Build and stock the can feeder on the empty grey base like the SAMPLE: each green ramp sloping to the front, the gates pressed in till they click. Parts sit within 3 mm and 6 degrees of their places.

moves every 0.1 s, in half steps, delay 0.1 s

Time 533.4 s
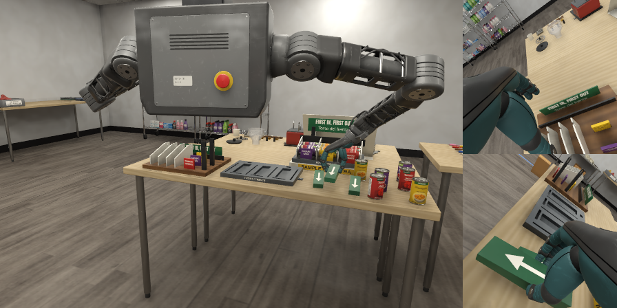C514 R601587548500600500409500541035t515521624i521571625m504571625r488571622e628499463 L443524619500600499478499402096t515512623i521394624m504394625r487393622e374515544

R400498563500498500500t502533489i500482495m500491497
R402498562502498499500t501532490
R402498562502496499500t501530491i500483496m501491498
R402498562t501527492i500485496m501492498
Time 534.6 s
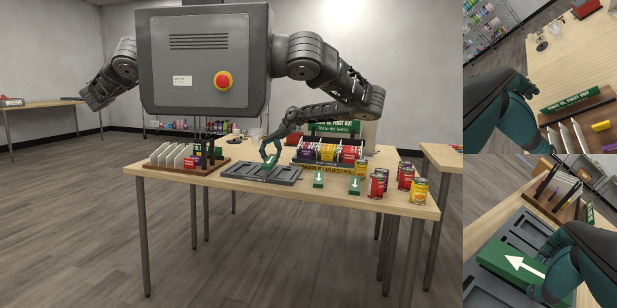C514 R543587585502600501407501536035t515521624i521571625m504571625r488571621e609518505 L443524619500600499478499402096t515512623i521394624m504394625r487393622e374515544

R405498559502498499500t501520495r500498500
R410498556
R424504548502498499500
R442512536502498499500
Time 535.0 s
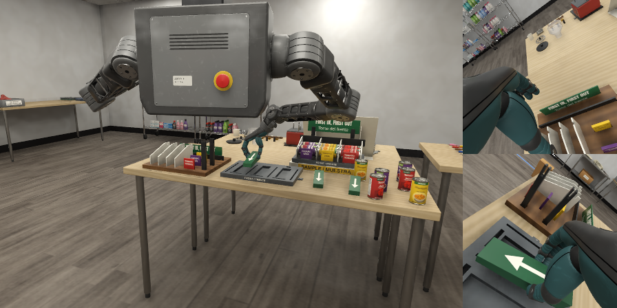C514 R522586599502600501406502534035t515522624i521571626m505572625r488572622e591521522 L443524619499600499478499402096t515512623i521394624m504394625r487393622e374515544

R468526520
R486534508t501521495i500488497m500494498r500497499
R498532501
hold
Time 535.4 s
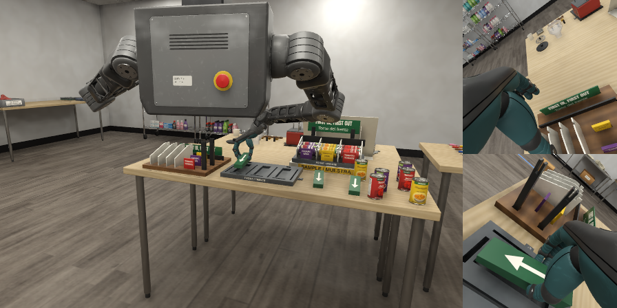C514 R515592602503600501406502533035t515521624i521571625m504571625r488572621e585524524 L443524619500600499478499402096t515512623i521394624m504394625r487393622e374515544

R500504500
Rt501523494
hold
hold
R500500500499504503500
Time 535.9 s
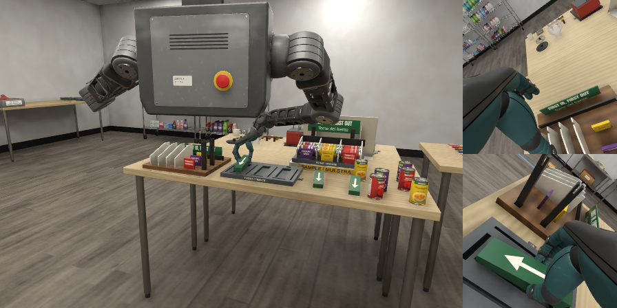C514 R515593602502600502406502533035t515521624i521571625m504571625r488572621e585524524 L443524619500600499478499402096t515512623i521394624m504394625r487393622e374515544

R500502500499508503500
R500502500499508503500
hold
R500504500
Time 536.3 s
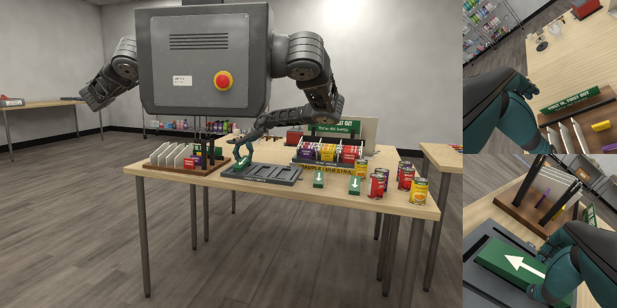C514 R515593602501600501407500537035t515521624i521571625m504571625r488572621e586524523 L443524619500600499478499402096t515512623i521394624m504394625r487393622e374515544

R500508500
R499512498
R498510497
R500508496
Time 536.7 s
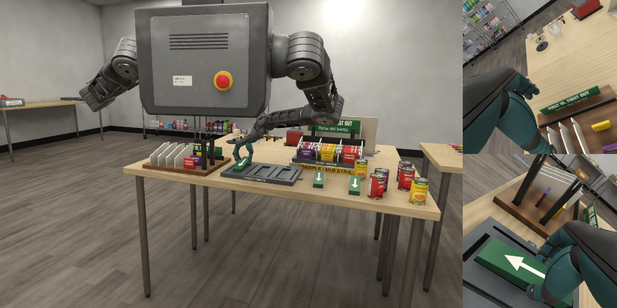C514 R515595602501600501407500537035t515521624i521571625m504571625r488572621e585525523 L443524619500600499478499402096t515512623i521394624m504394625r487393622e374515544

R500508500497500499500t502523494i499488497r500498500
R501510502496500500500
R499512503494500501500
R501512502495500503500
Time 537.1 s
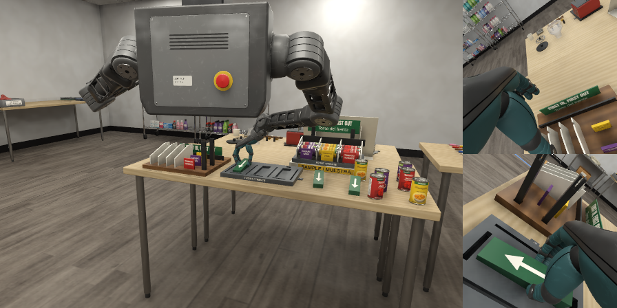C514 R515597602500600499407501538035t515522624i521571625m504571625r487572622e584526523 L443524619500600499478499402096t515512623i521394624m504394625r487393622e374515544

R501508502i500487497r500497499
hold
R500502500t502524494
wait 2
Rt501517496i500491498m500496499r500499500
Rt500505500i500497500m500499500
Rt500499500i500501500m500501500r500501500
Rt500497500i500503500m500503500r500503500
Rt500495500i500506500m500506500r500506500
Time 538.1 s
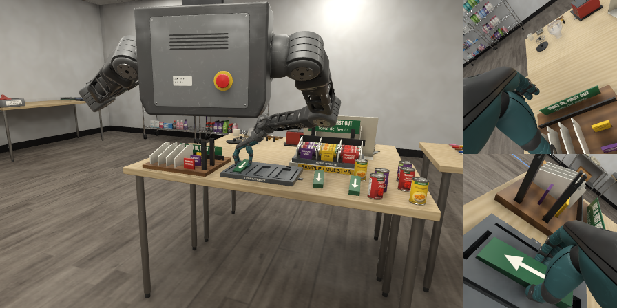C514 R515598602499600498407500537038t515519625i521572626m504572625r487572621e583527524 L443524619500600499478499402096t515512623i521394624m504394625r487393622e374515544

R500502500t500495500i500507500m500506500r500506500
Rt500497500i500504500
Rm500501500
R500492500t500497500i500503500m500503500r500504500
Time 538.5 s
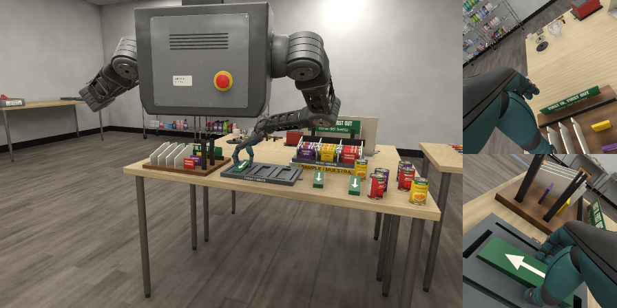C514 R515599602500600498407501537049t515515625i521579626m504578625r487578621e583527524 L443524619500600499478499402096t515512623i521394624m504394625r487393622e374515544

R503462498
R516436492
R552446477
R583476460
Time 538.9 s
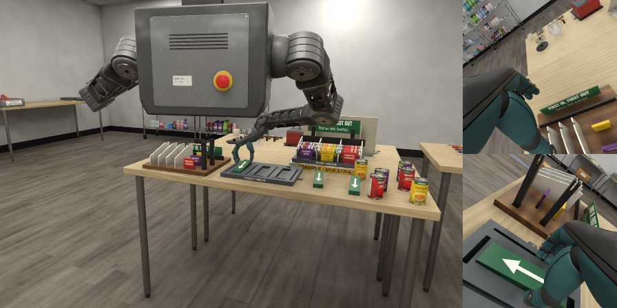C514 R516592602500600498407500537054t515512625i521581626m504581625r487582621e586524523 L443524619500600499478499402096t515512623i521394624m504394625r487393622e374515544

R601498446
R603502445
R602504448
R602502448
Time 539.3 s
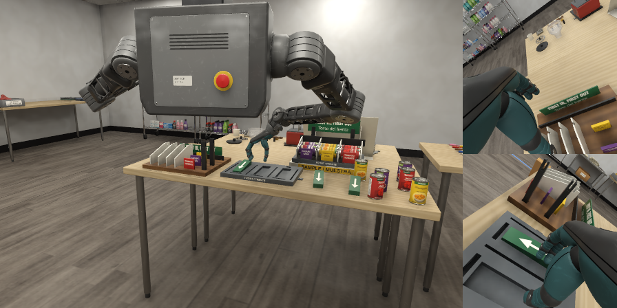C514 R534589592500600498407500537054t515512625i521582626m504581625r487582621e601522512 L443524619500600499478499402096t515512623i521394624m504394625r487393622e374515544

R604502447500500500500
R604502447
R602504448
R600502449
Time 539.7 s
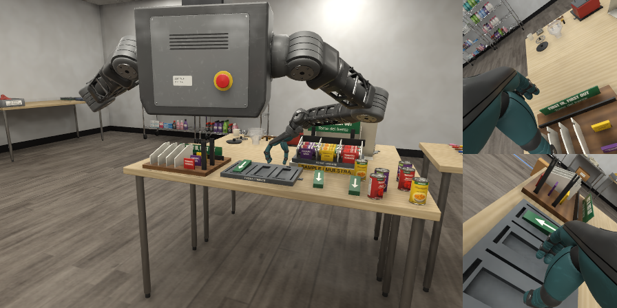C514 R557589581500600499407500537054t515512625i521582626m504581625r487582621e615518495 L443524619500600499478499402096t515512623i521394624m504394625r487393622e374515544

R602502448
R604502447
R604502447
R602502448500502500500
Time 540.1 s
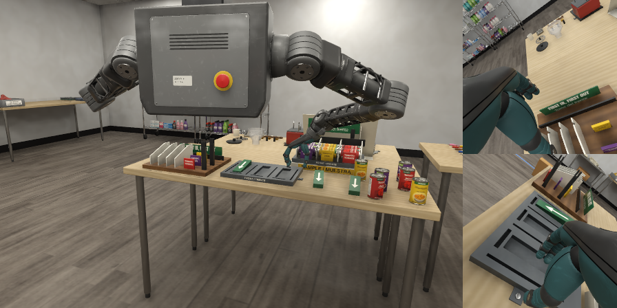C514 R577590570500600498407500537054t515512625i521582626m504581625r487582621e622513482 L443524619500600499478499402096t515512623i521394624m504394625r487393622e374515544

R602504448
R602504448
R602502448502500499500
R602502448
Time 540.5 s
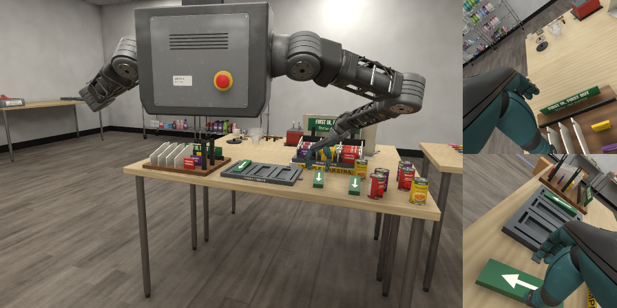C514 R595590561500600499408500538054t515512625i521582626m504581625r487582621e625509474 L443524619500600499478499402096t515512623i521394624m504394625r487393622e374515544

R600502449
R596504449
R587502455
R575506462
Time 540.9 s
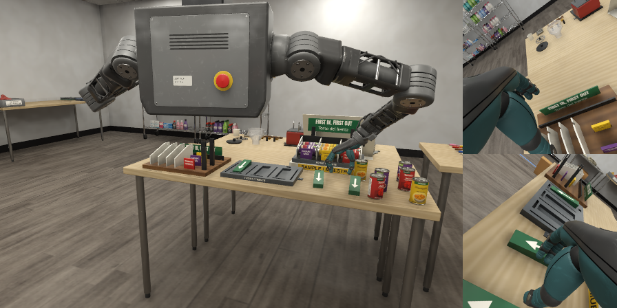C514 R615590551500600500408500538054t515512625i521582626m504581625r487582621e627504467 L443524619500600499478499402096t515512623i521394624m504394625r487393622e374515544

R551518475
R525526487
R507520496
hold
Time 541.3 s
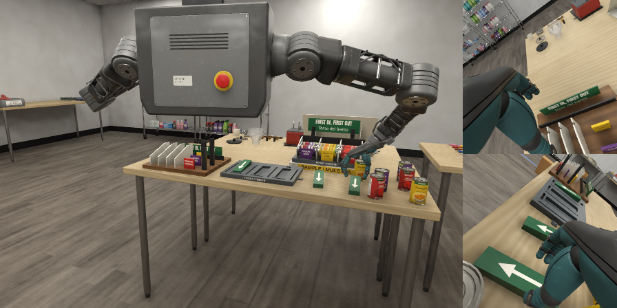C514 R626594545500600499408500538054t515512625i521582626m504581625r487582621e627504465 L443524619500600499478499402096t515512623i521394624m504394625r487393622e374515544

hold
hold
R498504501
R498522501
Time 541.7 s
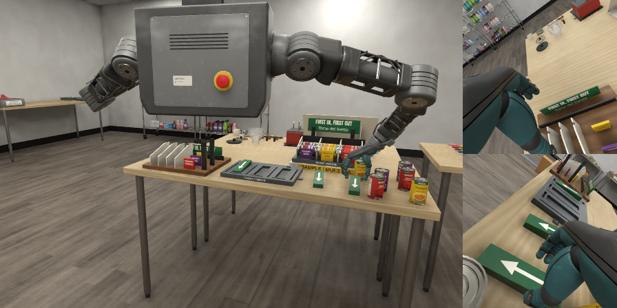C514 R627594545500600499408500538054t515512625i521582626m504581625r487582621e627504466 L443524619500600499478499402096t515512623i521394624m504394625r487393622e374515544

R497540499e496512517
R497534499e497510514
R500514500502500499500
hold
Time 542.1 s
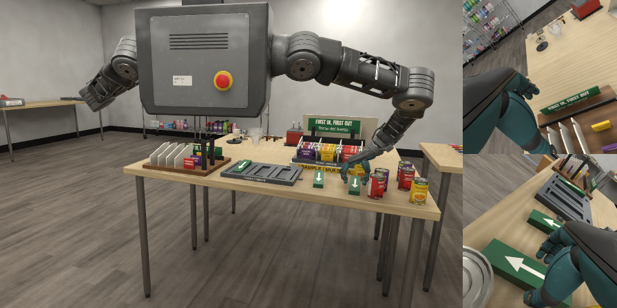C514 R626600545500600499407500538054t515512625i521582626m504581625r487582621e626506468 L443524619500600499478499402096t515512623i521394624m504394625r487393622e374515544

Rt500507500i500494500m500494500r500494500
Rt500512500i500488500m500488500r500488500
Rt500505500i500497500m500499500r500494500
Rt501520496i499490498m500495499r500494500
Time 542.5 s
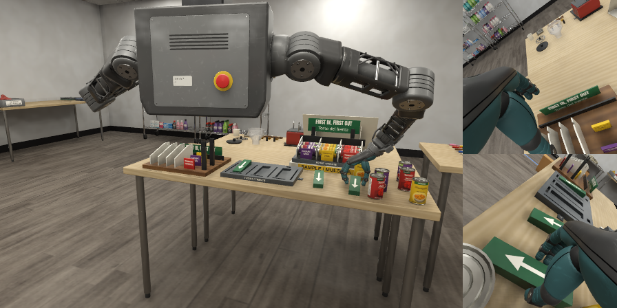C514 R626600545500600500407500538039t515520625i521573626m504573625r487574621e626506468 L443524619500600499478499402096t515512623i521394624m504394625r487393622e374515544

Rt503535488i499482495m500491497
Rt505544481i499474492m500486496r501493499
R501496502t504541481r501492498
R501480502t503540482i500473491m500486496
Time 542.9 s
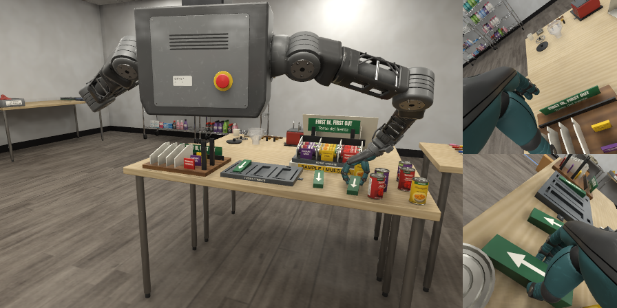C514 R626600545500600500407500538034t516525624i521574625m504573625r487573622e626506468 L443524619500600499478499402096t515512623i521394624m504394625r487393622e374515544

R501464502t502536485i500475493m501487497
R500468500t501532488i500479494m501489497r500494499
Rt500527491i499482496m500491498r500496499
Rt499521494i499486497m500493498
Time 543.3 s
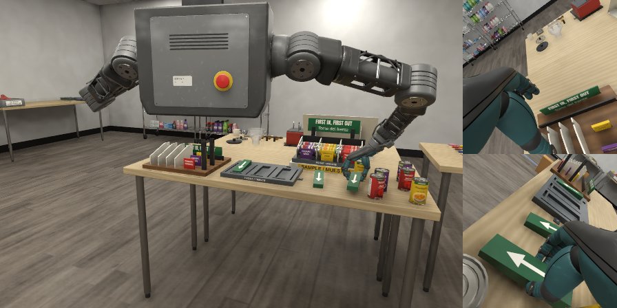C514 R626595545500600500408500538034t517524624i521573625m504573625r487572621e627504466 L443524619500600499478499402096t515512623i521394624m504394625r487393622e374515544

Rt498517496i500488498m500495499r501497499
Rt497514496i500490498
R493484504t498513497i500491498m500496499r500498500
R479458511t499515496r500498500
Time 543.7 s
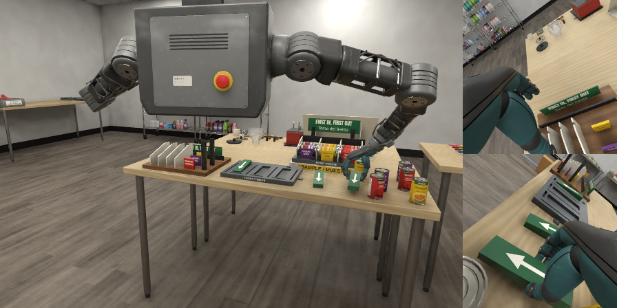C514 R626595545500600500407500538035t516523624i521573625m504572625r488572621e627504466 L443524619500600499478499402096t515512623i521394624m504394625r487393622e374515544

R455450526t500522494i500488497m500495498
R427466541500498500500t501526492i500486497m500493498r500496499
R404488553t501528491i499484496m500492498r500495499
R394496557500496500500t502529491i499484496
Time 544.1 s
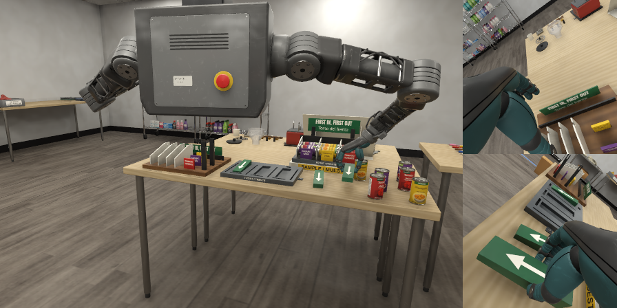C514 R615587551500600500407500537034t515523624i521572625m504572625r487572622e627502467 L443524619500600499478499402096t515512623i521394624m504394625r487393622e374515544

R397498555
R399498554503498501500t501528491
R397498555503498501500t501527492i500485496
R397498555t501526492m501493498
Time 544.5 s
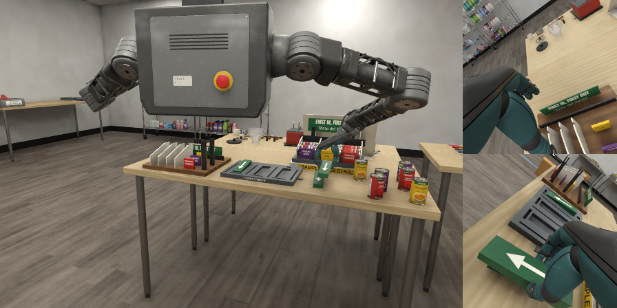C514 R598587560501600500407501536034t515523624i521572625m504572625r487572622e626506473 L443524619500600499478499402096t515512623i521394624m504394625r487393622e374515544

R398498556500496500500t501525493i500486497
R400498555
R397498555502498499500t500524493i500487497m500494498
R397496555503498501500r501496499
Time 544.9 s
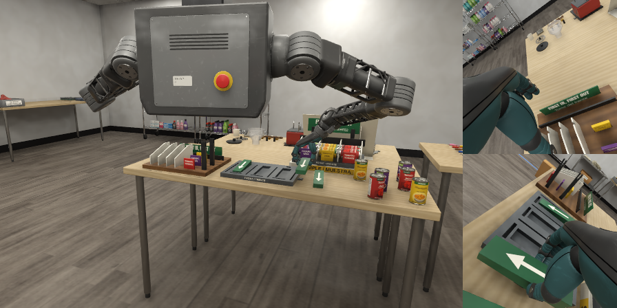C514 R577587572501600501406500534034t515523624i521572625m504572625r487572622e621513484 L443524619500600499478499402096t515512623i521394624m504394625r487393622e374515544

R397496555503498501500t500523493
R400498555502498499500
R402498554502498499500
R403498552t501524493
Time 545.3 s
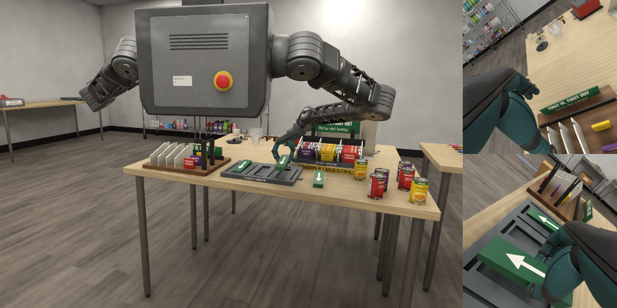C514 R557587583501600502406500533034t515523624i521572625m504572625r488572622e614518498 L443524619500600499478499402096t515512623i521394624m504394625r487393622e374515544

R419504544500498500500
R440514533502498499500
R467524518
R485534507
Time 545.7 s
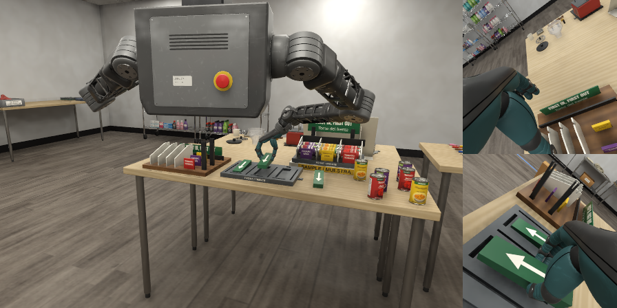C514 R541588592501600502405501532034t515523624i521572625m504572625r488572622e604521509 L443524619499600499479499402096t515512623i521394624m504394625r487393622e374515544

R497532499
R500518500
hold
hold
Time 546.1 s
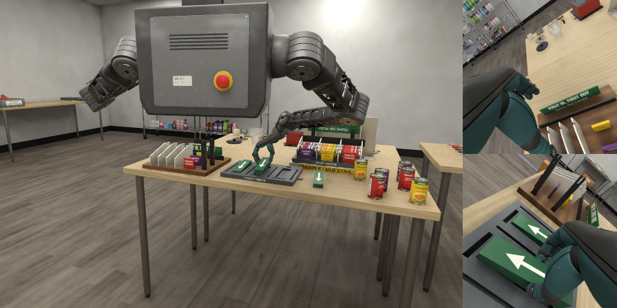C514 R539593593501600503405501532034t515523624i521572625m504572625r488572622e602524510 L443524619500600499478499402096t515512623i521394624m504394625r487393622e374515544

hold
hold
R499500498500504500500
R497500499501508502500e506494499
hold
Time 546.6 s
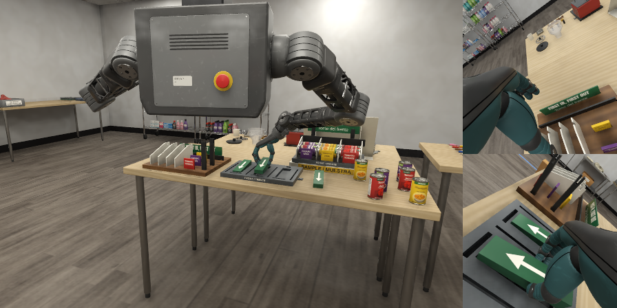C514 R538593593501600503406500533034t515523624i521572625m504572625r488572622e602524510 L443524619500600499478499402096t515512623i521394624m504394625r487393622e374515544

R500500500502504499500
R500504500
R500508500
R500510500
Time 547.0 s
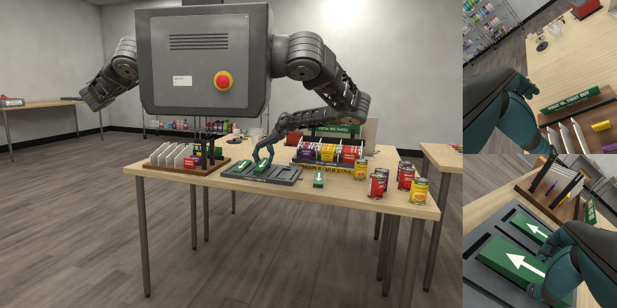C514 R538594592502600504407500536034t515523624i521572625m504572625r488572622e603523510 L443524619500600499478499402096t515512623i521394624m504394625r487393622e374515544

R499510498
R498508497498500501500
R499510498497500502500
R501510502497500502500
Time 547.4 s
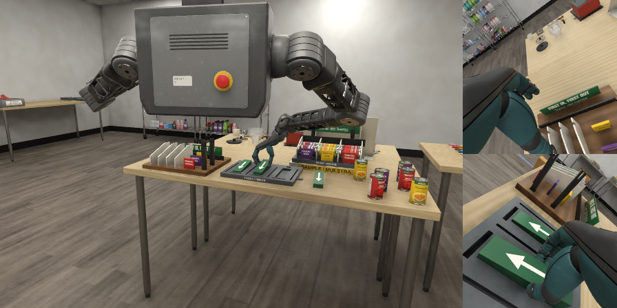C514 R538596592501600503407500536034t515523624i521572625m504572625r488572622e602524510 L443524619500600499478499402096t515512623i521394624m504394625r487393622e374515544

R501512502496500500500
R501512502494500501500
R499508503
hold
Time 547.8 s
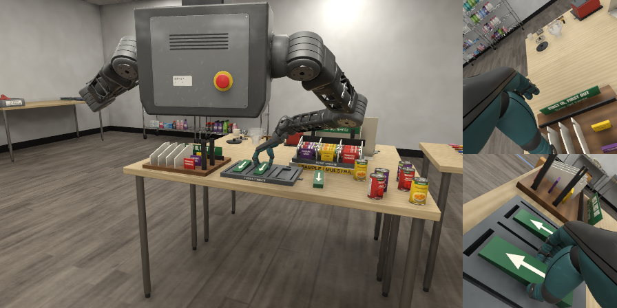C514 R538598592500600499407500536034t515523624i521572625m504572625r488572621e600525511 L443524619500600499478499402096t515512623i521394624m504394625r487393622e374515544

R500502500
hold
Rt501525493i499486497r500496499
Rt500518496i500490498m500495499r500497499
Rt500505499i500497500m500499500r500499500
Rt500499500i500501500m500501500r500501500
Rt500497500i500503500m500504500r500504500
Rt500494500i500505500m500506500r500506500
Rt500493500i500506500m500506500r500506500
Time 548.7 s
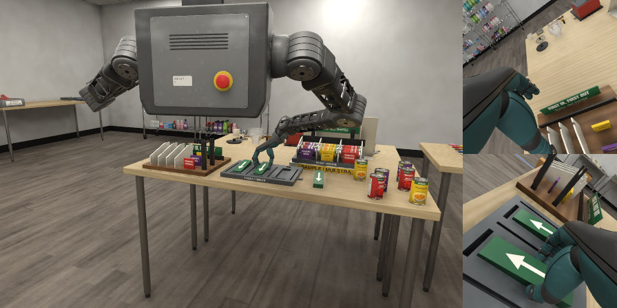C514 R538598593500600499407500536039t515520624i521574625m504574625r487573621e600525511 L443524619500600499478499402096t515512623i521394624m504394625r487393622e374515544

R500500500t500496500i500503500m500502500r500503500
hold
R500492500t500498500i500502500m500502500r500503500
R503464498
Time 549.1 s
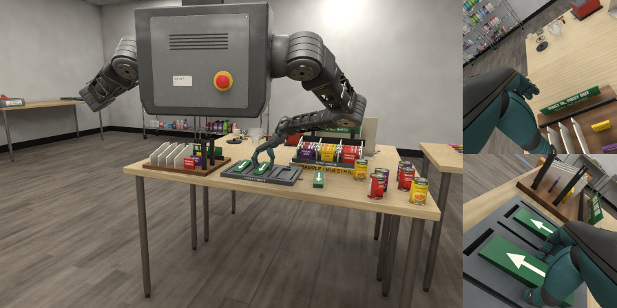C514 R538599592500600499407500536049t515515624i521579625m504579625r487579621e600525511 L443524619500600499478499402096t515512623i521394624m504394625r487393622e374515544

R515440493i500502500
R548450479500498500500
R581480463
R600504452498496501500
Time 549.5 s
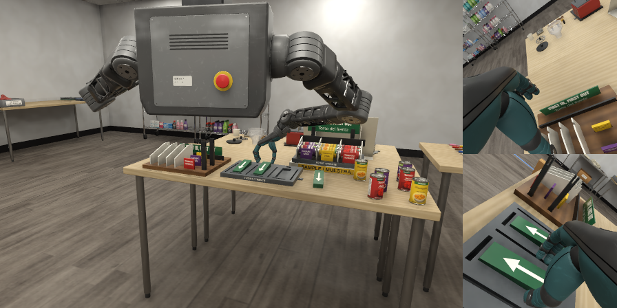C514 R542590591500600500406500535053t515513624i521581625m504581625r487581621e605521509 L443524619500600499478499402096t515512623i521394624m504394625r487393622e374515544

R601510451500496500500
R600512452500496500500
R600510452500496500500
R601510451500496500500
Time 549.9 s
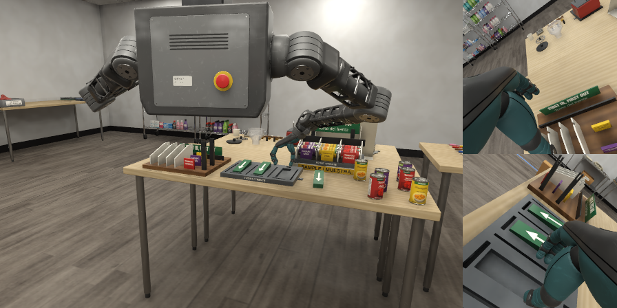C514 R562591581500600500406500533053t515513624i521581625m504581625r487581621e614519497 L443524619500600499478499402096t515512623i521394624m504394625r487393622e374515544

R600510452500496500500
R600510452
R595510455500496500500
R586508460
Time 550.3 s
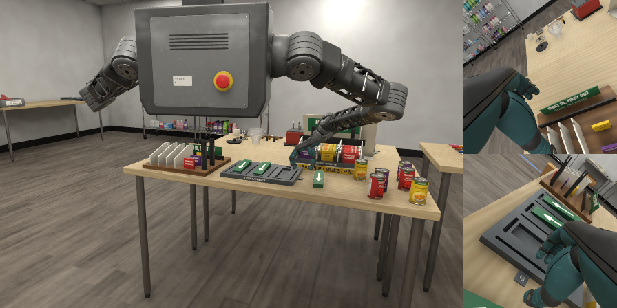C514 R584593570500600500405500530053t515513624i521581625m504581625r487581621e621514483 L443524619500600499478499402096t515512623i521394624m504394625r487393622e374515544

R567506468
R538504481
R513502494
hold
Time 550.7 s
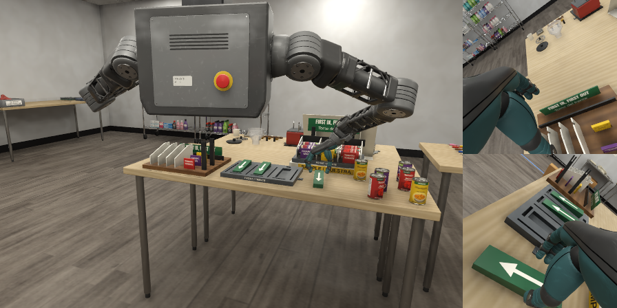C514 R595594565500600500404500529053t515513624i521581625m504581625r487581621e623513480 L443524619500600499478499402096t515512623i521394624m504394625r487393622e374515544

hold
R500504500
R499522498
R499540498500498500500
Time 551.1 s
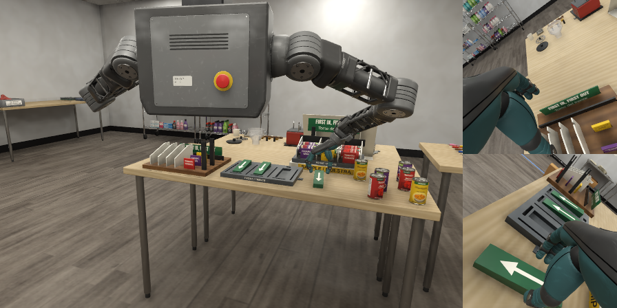C514 R595594565500600500404500529053t515513624i521581625m504581625r487581621e623513480 L443524619500600499478499402096t515512623i521394624m504394625r487393622e374515544

R500534500
R498514501
hold
Rt500507500i500494500m500494500r500494500
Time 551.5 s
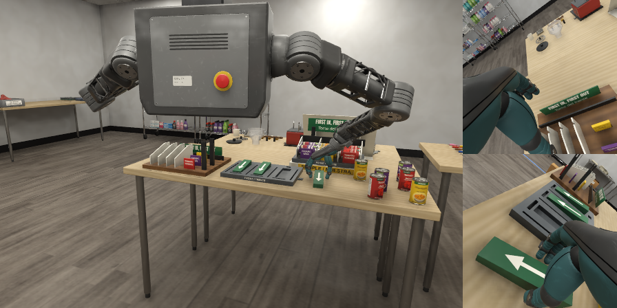C514 R595600565500600500404500528053t515513624i521581625m504581625r487581621e621515481 L443524619500600499478499402096t515512623i521394624m504394625r487393622e374515544

Rt500505500i500498500m500499500
R500500500t501520497i499490499m500495499r500494500
Rt500504500i500495500m500495500r500495500
Rt499497500i500495500m500496500r500495500
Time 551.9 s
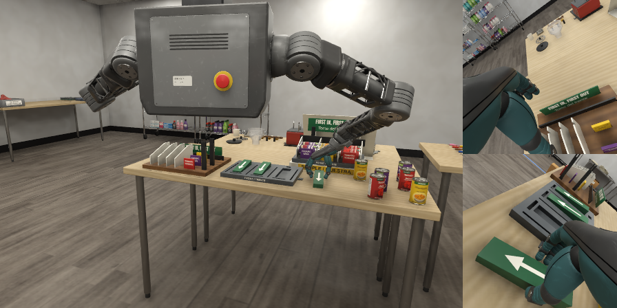C514 R595600565500600500404500528037t516524624i521575625m504577625r487575621e621515481 L443524619500600499478499402096t515512623i521394624m504394625r487393622e374515544

R500500500t499500500i500498500m500501501r500499500
Rt502523494i500491498m500497499r500499500
Rt504540485i499482495m500491497r500497499
R500496500t505544480i499476492m500488496r501492498
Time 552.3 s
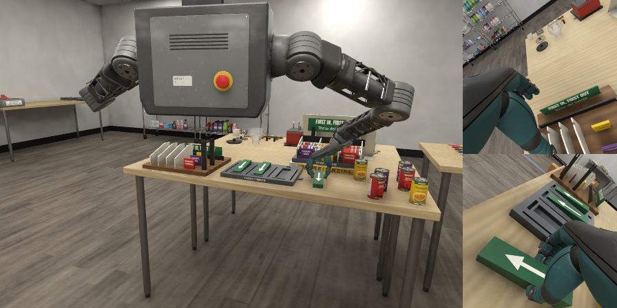C514 R595600565500600500404500528036t515523624i521573625m504575625r487574622e621515481 L443524619500600499478499402096t515512623i521394624m504394625r487393622e374515544

R500480500t504541481i499474492
R500466500i500472491m501486496
R501470502t503538483i500474492m501488496
R501486502t502535486i500477493m501489497r500494499
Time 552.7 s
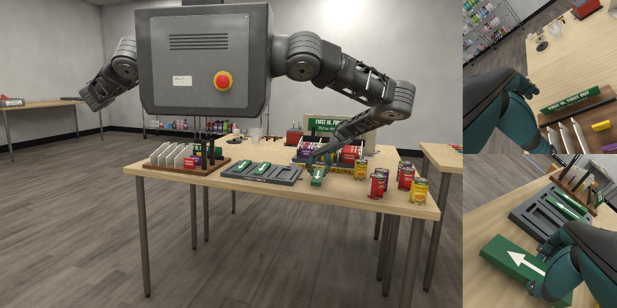C514 R595597565500600500404500528033t517526623i520574625m504574625r487573621e622514480 L443524619500600499478499402096t515512623i521394624m504394625r487393622e374515544

Rt500531489i500480495m500491498r500495499
Rt499527491i500482496m500493498
Rt499524492i500484496r501496499
R490492506t499521494i500486497m500495499r501497500
